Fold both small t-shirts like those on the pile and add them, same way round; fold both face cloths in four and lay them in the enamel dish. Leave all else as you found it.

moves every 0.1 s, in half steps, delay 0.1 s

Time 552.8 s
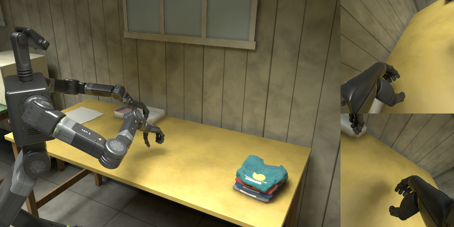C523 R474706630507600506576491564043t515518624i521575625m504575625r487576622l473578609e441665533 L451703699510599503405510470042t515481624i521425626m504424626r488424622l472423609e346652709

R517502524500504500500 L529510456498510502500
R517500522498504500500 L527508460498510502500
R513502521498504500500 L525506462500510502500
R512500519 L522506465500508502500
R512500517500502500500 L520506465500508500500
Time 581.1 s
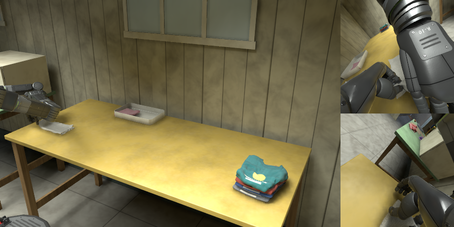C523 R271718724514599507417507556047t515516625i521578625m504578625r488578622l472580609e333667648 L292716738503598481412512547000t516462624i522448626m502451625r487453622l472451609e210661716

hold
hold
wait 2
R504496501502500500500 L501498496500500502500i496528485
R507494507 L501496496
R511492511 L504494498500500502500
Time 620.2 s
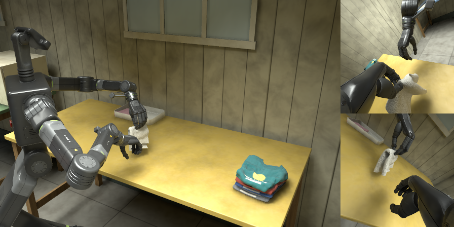C523 R451699586510598514559482578030t515524625i521569626m504569625r488570621l473572609e425654481 L454683630507599485454517587001t518459623i521442626m504444624r488449621l472448609e374645696

hold
hold
hold
hold
hold
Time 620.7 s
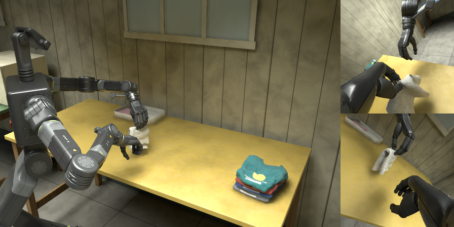C523 R450698586511598514560482578030t515524625i521569626m504569625r488570621l473572609e424653481 L454683630508599485454517587001t518459623i521442626m504444624r488449621l472448609e374645695

hold
hold
hold
hold
hold
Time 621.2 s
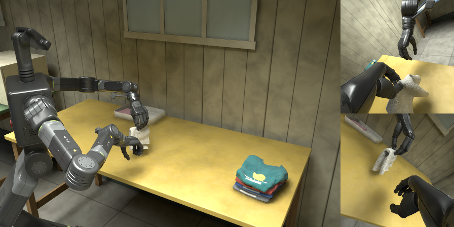C523 R451699585510598514560482578030t515524625i521569626m504569625r488570621l473572609e425653481 L454683630507599485454517587001t518459623i521442626m504444624r488449621l472448609e374645695

hold
hold
hold
hold
hold
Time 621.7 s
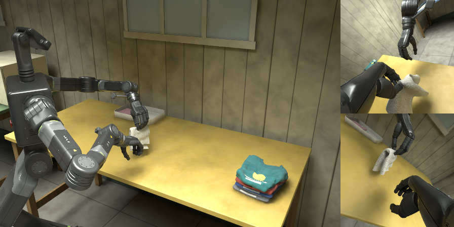C523 R451699585510598514560482578030t515524625i521569626m504569625r488570621l473572609e425653481 L454683629507599485454517587001t518459623i521442626m504444624r488449621l472448609e374645695

hold
hold
hold
hold
hold
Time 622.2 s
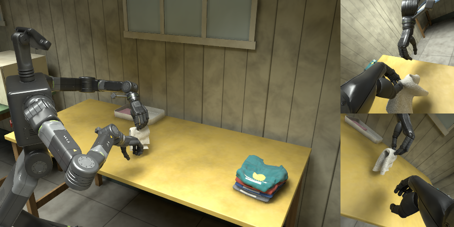C523 R451699585510598514560482578030t515524625i521569626m504569625r488570621l473572609e425653481 L454683629507599485454517587001t518459623i521442626m504444624r488449621l472448609e374645695

hold
hold
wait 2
L496496513500494500500
L493494525498488498500
L490492536498486498500
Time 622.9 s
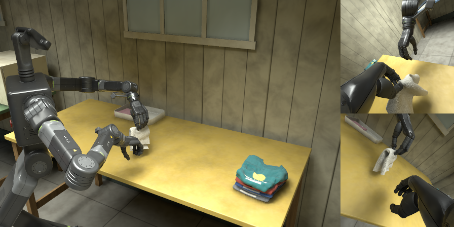C523 R451699585510598514560482578030t515524625i521569626m504569625r488570621l473572609e425653481 L454683631508599485452517586001t517459623i521442626m504444624r488449621l472448609e372644697

L489492538498484498500
L489490540498482498500
L489490542498482498500
L490490546498480498500
L490490548498478498500
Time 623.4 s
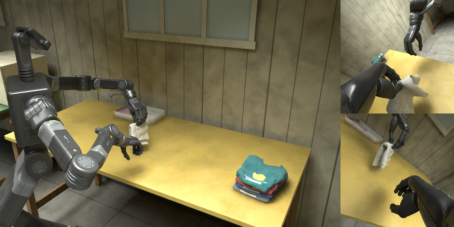C523 R451699585510598514560482578030t515524625i521569626m504569625r488570621l473572609e424653481 L452681641512598484440519578001t517459623i521442626m504444625r488449621l472448609e364644703

L490490550498478496500
L489490552498476496500e459488525
L489490554498474496500
L489490556498474496500
L489490558498472496500
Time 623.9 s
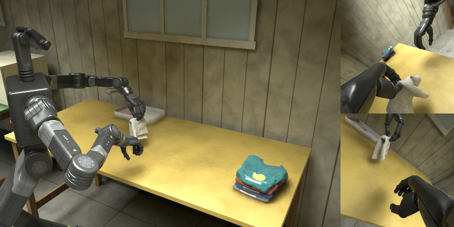C523 R451698585510598514560482578030t515524625i521569626m504569625r488570621l473572609e424653481 L450679654518597485425523563001t516459623i521442626m504444625r488449621l472448609e353642709

L490490560498472496500
L490490562498470496500
L490490564498470496500
L492490566497468494500
L492492566497468494500
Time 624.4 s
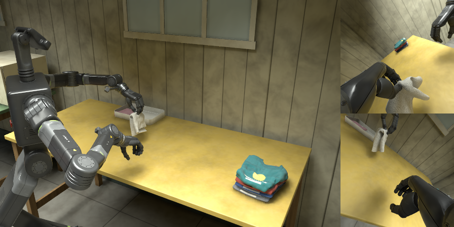C523 R451699585510598514560482578030t515524625i521569626m504569625r488570621l473572609e424653481 L448677670524596489413527541002t515459623i521442626m504443625r488449621l472448609e342640713

L492494566499468496500
L492492566499466496500e465488511
L493492568499466494500
L495492567499466494500
L495492567499464494500
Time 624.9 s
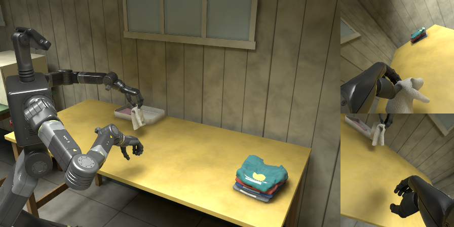C523 R451699585510598514560482578030t515524625i521569626m504569625r488570621l473572609e425653481 L447675685530595494406531516002t515459623i521442626m504443625r488449622l472448609e335639715

L495492569501464494500
L495494567501464494500
L495494567501462494500
L497494567501462492500
L498494567503462494500
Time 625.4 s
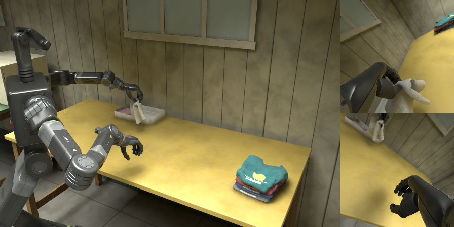C523 R451698585511598514560482578030t515524625i521569626m504569625r488570621l473572609e425653481 L446674705536593506408536483002t514459623i521443626m504442625r488448622l472448609e329641716

L500496566503464494500
L502494564503466494500
L502498562503466496500
L504496562503466496500
L506498562503468496500
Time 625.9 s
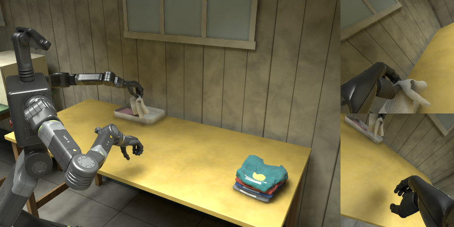C523 R451698585511598514560482578030t515524625i521569626m504569625r488570621l473572609e425653481 L447673723537591519420542457002t513459623i521443626m504442625r488448622l472448609e331644715

L506498562503470496500t508463478e522504495
L508500561503472496500
L510498561503472496500
L512500559504472498500
L511502557504472498500
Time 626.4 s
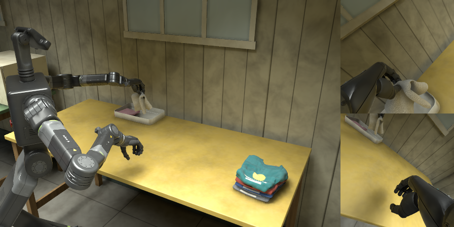C523 R451698585511598514560482578030t515524625i521569626m504569625r488570621l473572609e424653481 L449673739534589531435545439001t512458623i521443626m504441626r487447622l472448609e338646713

L511504555504476498500
L513504553504478498500r500503499
L515504551504480498500
L514506547502484498500
L514508543502488498500
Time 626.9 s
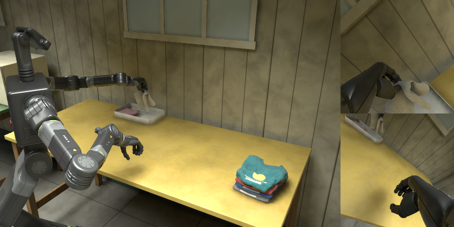C523 R451699586511598514560482578030t515524625i521569626m504569625r488570621l473572609e425653481 L452675754528588539449548429001t511458623i521443626m504441626r487447623l472448609e348648710

L513512541504488498500
L515518538504490499500
L515522536502492500500
L512524533502494500500
L512522529502494498500
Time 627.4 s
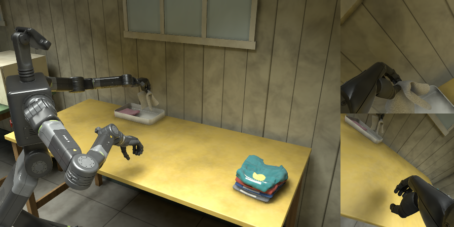C523 R451699586511598514560482578030t515524625i521569626m504569625r488570621l473572609e425653481 L456680764525587542455549425001t511458623i521443626m504441626r487446623l472448609e357649705

L506512517
hold
hold
hold
hold
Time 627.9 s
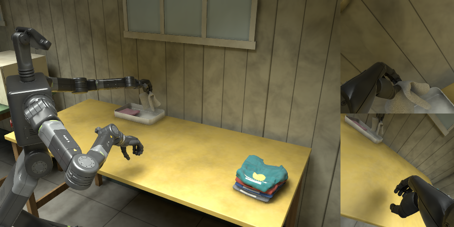C523 R451698585511598514560482578030t515524625i521569626m504569625r488570621l473572609e424653481 L458682767525587543457550425001t511458623i521443626m504441626r487446623l472448609e359649704

hold
hold
L500498498
hold
L500496498
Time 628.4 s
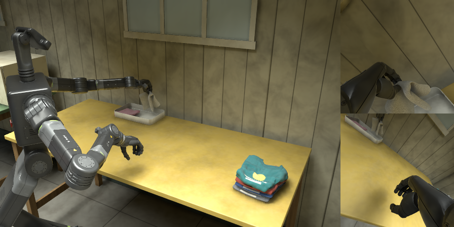C523 R451699586510598514560482578030t515524625i521569626m504569625r488570621l473572609e424653481 L458683767525587543457550425001t511458623i521443626m504441626r487446623l472448609e359649704

hold
hold
hold
hold
hold
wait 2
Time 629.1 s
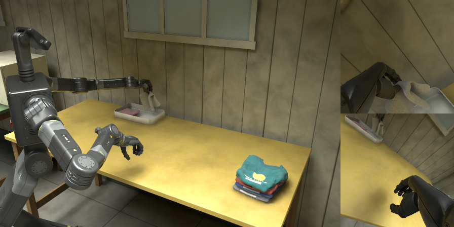C523 R451699585510598514560482578030t515524625i521569626m504569625r488570621l473572609e424653481 L458682767525587543457550425001t511458623i521443626m504441626r487446623l472448609e360649704

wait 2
L498502496
L499508492
L499512492e500500500
L501514492
L502514498
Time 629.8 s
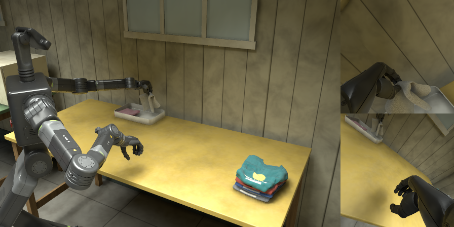C523 R451699585510598514560482578030t515524625i521569626m504569625r488570621l473572609e424653481 L458685766525587543457550425001t511458623i521443626m504441626r487446623l472448609e360650704

L504518501
L507518509
L510518513
L507518509
L502520504
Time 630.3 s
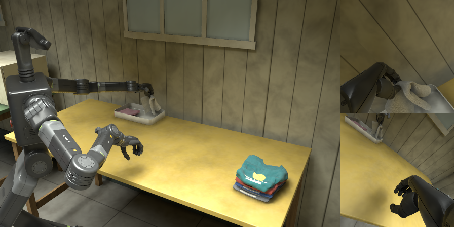C523 R451699586510598514560482578030t515524625i521569626m504569625r488570621l473572609e425653481 L460689768525587543457550425001t511458623i521443626m504441626r487446623l472448609e363650701

L500522498
L496524497
L493520489
L490514483
L488508481498500500500
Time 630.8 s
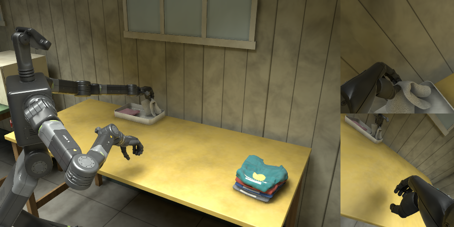C523 R451699585510598514560482578030t515524625i521569626m504569625r488570621l473572609e424653481 L460696767525587543457550425001t511458623i521443626m504441626r487446623l472448609e364654699

L486508482
L488508481498500502500
L490510481498500502500
L490510485
L491508489498500500500
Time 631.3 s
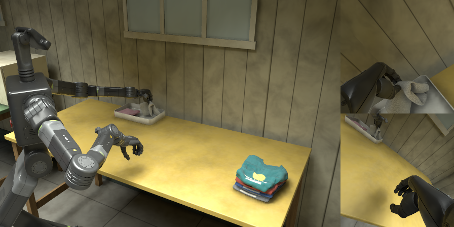C523 R451699585510598514560482578030t515524625i521569626m504569625r488570621l473572609e424653481 L458699762524588542456548424001t511458623i521444626m504441626r487446623l472448609e360656701

L493506489498500500500
L495506491
hold
hold
L498496498
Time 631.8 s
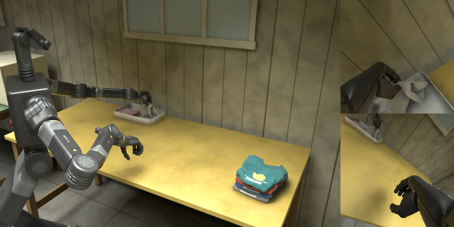C523 R451699585510598514560482578030t515524625i521569626m504569625r488570621l473572609e424653481 L457701760524588541456547424001t511458623i521444626m504441626r487446623l472448609e358657701

hold
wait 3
L496502497498500502500
L493506493
L493508489496500501500
L490510487496500501500
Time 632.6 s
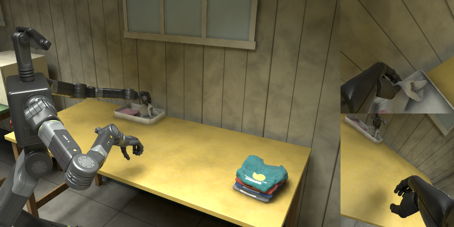C523 R451699585510598514560482578030t515524625i521569626m504569625r488570621l473572609e425653481 L456702759523589540456546423001t511458623i521444626m504441626r487446623l472448609e357657701

L490512485496500502500
L490514483496500502500
L490516483494500503500
L490516485494500503500
L490518485494500503500
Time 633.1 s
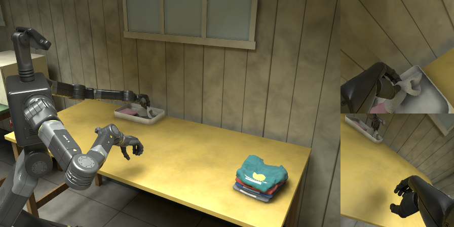C523 R451699585510598514560482578030t515524625i521569626m504569625r488570621l473572609e424653481 L453707755521591536455542421002t511459623i521443626m504441626r487446623l472448609e355659701

L490520483494500503500e496500502
L490520485493498505500
L492518487493498505500
L493520489493500505500
L493522491493500505500
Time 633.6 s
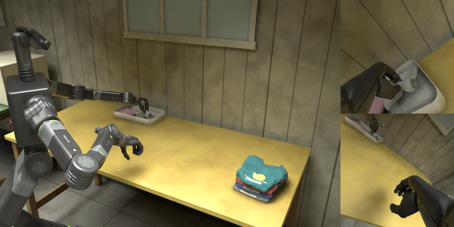C523 R451699585510598514560482578030t515524625i521569626m504569625r488570621l473572609e424653481 L451712751517594531454535419002t511459623i521444626m504441626r487447623l472448609e355660701

L495520493492500503500
L497518492492500503500
L495514495492500503500
L496512497493500505500
L498512496
